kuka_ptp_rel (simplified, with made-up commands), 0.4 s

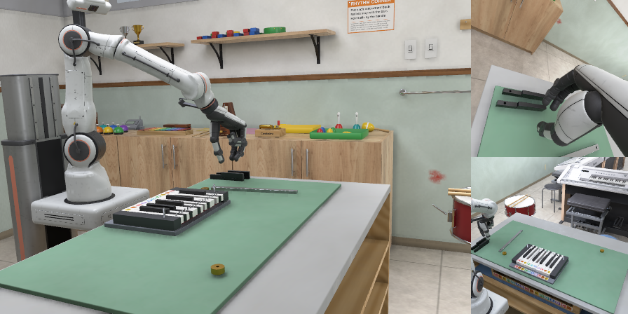R joints -25 -5 123 25 42 -76, 461 287 106, 4 -3 -100, 43 90 -1, 36, tips 21 38 177, 33 95 178, 9 96 178, -14 57 94, -31 56 84. Torso joints 385. Base. Camera 1200 -1173 387, -43 89 -17, 90 43 -4

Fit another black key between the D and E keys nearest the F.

PTP_REL {A1 -3.72, A2 10.68, A3 -12.02, A4 -0.99, A5 14.90, A6 -19.42}
GRIP(36.0)
